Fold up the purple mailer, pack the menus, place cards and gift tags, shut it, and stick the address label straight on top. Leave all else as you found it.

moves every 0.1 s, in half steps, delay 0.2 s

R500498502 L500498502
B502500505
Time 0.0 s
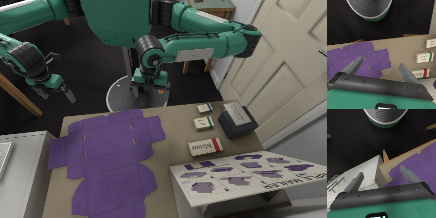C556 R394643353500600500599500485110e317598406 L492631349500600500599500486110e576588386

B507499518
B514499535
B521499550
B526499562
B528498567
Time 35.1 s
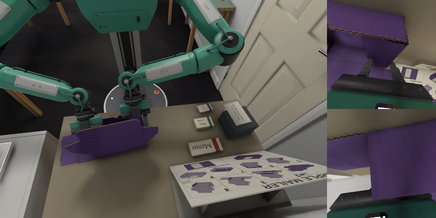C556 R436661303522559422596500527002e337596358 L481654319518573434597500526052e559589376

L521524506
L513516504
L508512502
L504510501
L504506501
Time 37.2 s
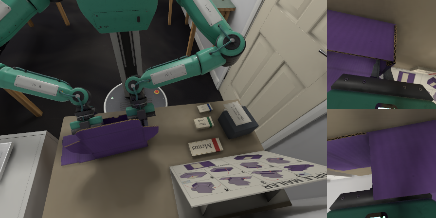C556 R436661304523559423596499528002e337596358 L486659320518573435596500526010e562592378

hold
L496494499499500502497
hold
hold
L496506501e500500500
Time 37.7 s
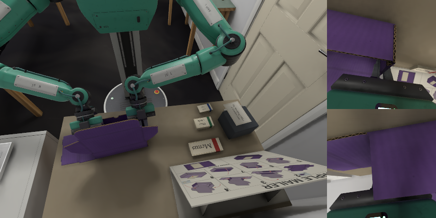C556 R436661303523559423596498528002e337596358 L486659320519573435596499526009e561591378

L498516501e499506502
L496522501e498510501
L496524499
L496532499
L497540497499502502505
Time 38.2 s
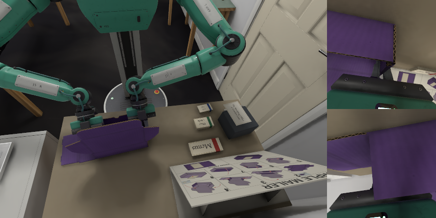C556 R436661304522559423596500528002e337596358 L487660320518573434597500526010e561591378

L497540497
R499514502 L497538497
hold
hold
hold
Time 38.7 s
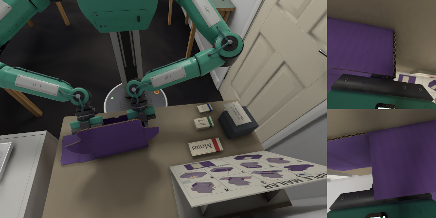C556 R436661304523559423596500528002e337596358 L487664320518574436597499526010e561594379

hold
hold
R499514502500500500512 L497528495
hold
hold
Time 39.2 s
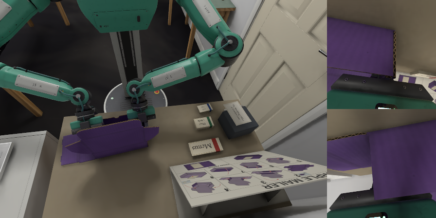C556 R436661304523559423596500528004e337596358 L487664320518575436597500526010e561594379

hold
R495486503503498503500
R490446505513498506500
R476424503522498509500e474432496
R458442502530496511500e466422502
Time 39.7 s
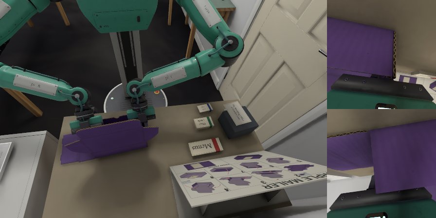C556 R436660304522562425596500529014e337595358 L486664320517575436597500525010e561594379

R442472499534496512500e463434512
R430494497536496513500e466444517
R428506497536496511500
R428508497536496511500
R430512497536496513500
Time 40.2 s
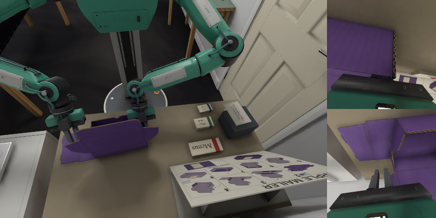C556 R420650304516585450595501532014e326576360 L486664320517575436597500525010e561593379

R432518498536496513500
R438528498536496511500
R440536496538496512500
R445546496538494514500
R449554497536494513500
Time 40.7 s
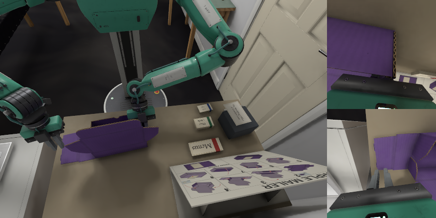C556 R402656303507598481593500536014e324572362 L486664320517575436597500525010e561593379

R463552499528496511500e528512477
R484540499
R500528500
R506522502
R514516502
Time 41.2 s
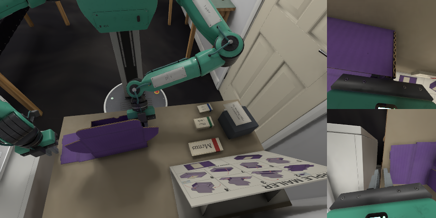C556 R394667303500600500592500539014e329575359 L486664320517575436597500525010e561593379

R522508505
R524502505494500498500
R516496503485500493500
R514490502475500486500
R514484502468500480500
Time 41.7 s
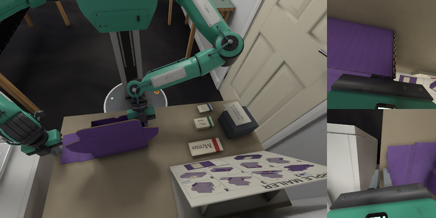C556 R397669304501600495592501539012e328576359 L486664320517575436597500525010e561593379

R514480502470500476500
R514480502473502473500
R516482503480504471500
R515484505485504474500
R513484504490504478500
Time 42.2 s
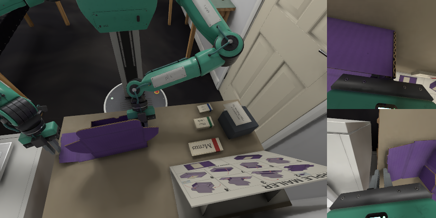C556 R398665304520593470593492537013e317576370 L486664320517575436597500525010e561593379

R513484504492504479500
R518480503492506477500
R523470501490510470500
R532460497487512469500e483496522
R541454496484516470500
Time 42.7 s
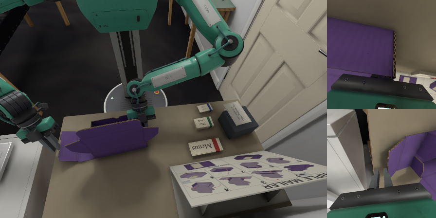C556 R400660304534586461592478532013e313577376 L486664320517575436597500525010e561593379

R552448495482516476500
R559448497481516481500
R570448498481512492500
R582448498488506507500
R572460497493502510500
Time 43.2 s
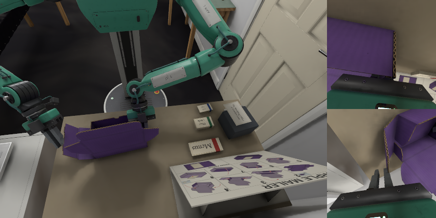C556 R413647304543569442590464524014e312580378 L486664320517575436597500526010e561594379

R539480497
hold
R500498500500500500500
hold
hold
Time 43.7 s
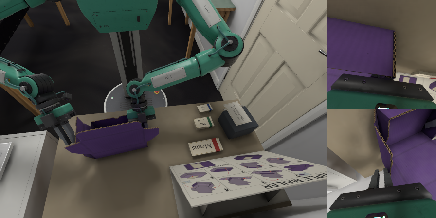C556 R422641304539569440592469524014e317582371 L486664319517575436597500525010e561594379

hold
hold
R501502496
R502504494
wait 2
R520502504496500511538
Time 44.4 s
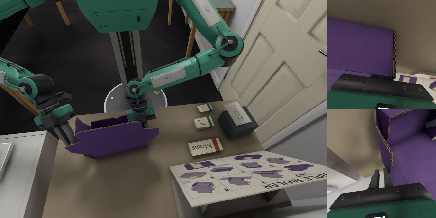C556 R423642303539569440592469524014e317582371 L486664319517575436597500525010e561594379

R537504509495500524500e541506456
R548508513494500527500e557508444
R551512511494500527500
R546524512493500529500
R539534510494500527500
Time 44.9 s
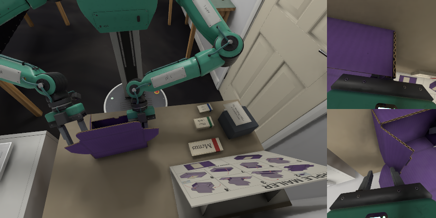C556 R431643305527572437596487525052e328584361 L486664319517575436597500525010e561594379

R533542508495500515500
R529546507
R511548504
R496544499e504512501
R482538497e494506506
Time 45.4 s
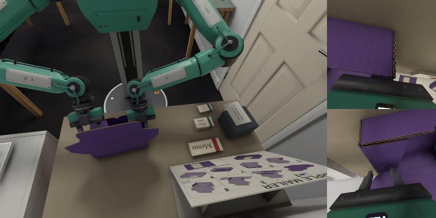C556 R439652307518573434597500525052e338590355 L486664319517575436597500525010e561593379

R477530493
R481526494
R487518496501500502500
R492514498
R497512497
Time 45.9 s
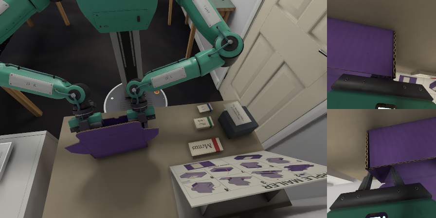C556 R435660307518573434597500526052e337593357 L486664319517575436597500525010e561594379

hold
hold
hold
R498498501500502500460
R498494501500502500460
R498492501500502500460
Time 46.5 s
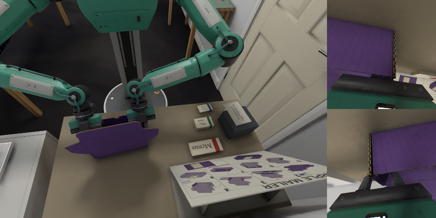C556 R435662306518573434597500526052e337594357 L486664319517575436597500525010e561594379

R495492496499502502479
R493496496
R497498497
hold
R502498499
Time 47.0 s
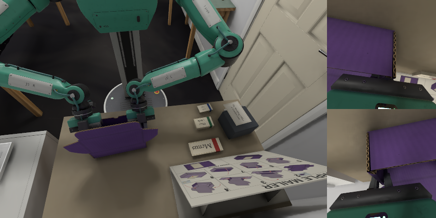C556 R434660307517573434597499524010e337593357 L485664319516575436597500524009e561594379

R502498499498500499497
hold
hold
R502506501
R502514501
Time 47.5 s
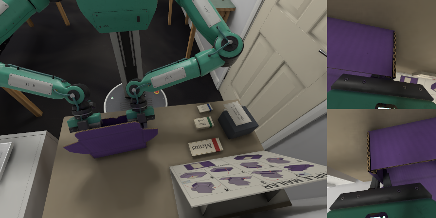C556 R434660307517573434597499524009e337593357 L485664319516575436597501524009e561594379

R502518501
R502526501
R502534499501498502500
R504540499
R505540497
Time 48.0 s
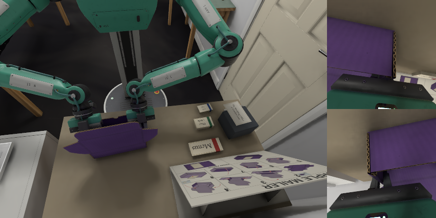C556 R434661306517572433597499523010e337595357 L485664319516575436597501525009e561594379

R503538497
R503536497
hold
hold
hold
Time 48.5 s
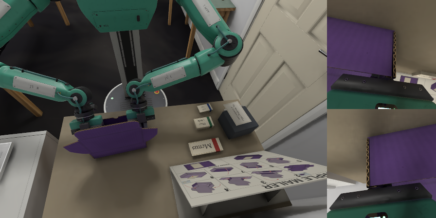C556 R434664306515573434597501523010e338596357 L485664319516575436597501525009e561594379

R501502496500500500500 L501502496500500500500
hold
hold
hold
L501502504
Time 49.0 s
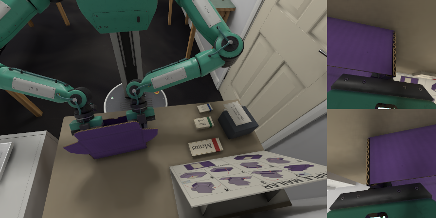C556 R434665305515575435597501523009e338596357 L486664318516576437597500525010e561593379

R501498504500500500500 L501498504500500500500
hold
hold
R499498502 L499498502
R499498502500500500525 L499498502500500500540
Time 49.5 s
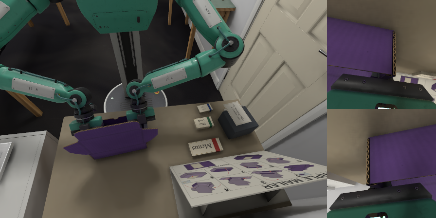C556 R434664306515575435597500523009e338596357 L486664318516576437597500524010e561593379

L501500502500500500540
L501500502500500500540
L501500502500500500540
L502500501500500500529
hold
